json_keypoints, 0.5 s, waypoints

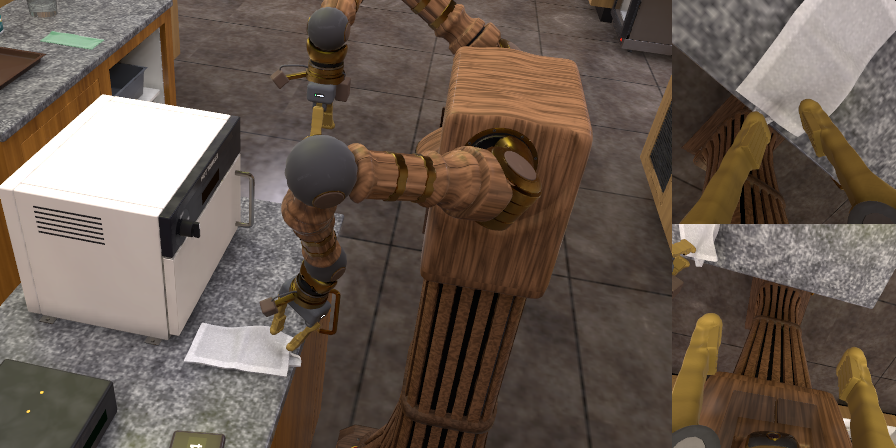R 362 42 373, 0 0 -100, 0 -100 0, 100. L 359 273 75, 30 -4 -95, 84 -46 29, 28. Camera 158 1184 1007, 11 -80 -58, -98 -19 8
{"right": {"points": [362.3, 42.6, 492.9, 362.1, 102.2, 372.7, 362.1, -17.8, 373.1]}, "left": {"points": [322.7, 278.1, 188.9, 378.9, 262.0, 81.5, 338.6, 284.0, 67.8]}}

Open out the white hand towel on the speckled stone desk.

{"right": {"points": [362.4, 42.2, 492.9, 362.3, 102.0, 372.8, 362.3, -18.0, 373.0]}, "left": {"points": [407.9, 347.2, 196.8, 423.9, 303.8, 83.5, 408.1, 348.1, 74.4]}}
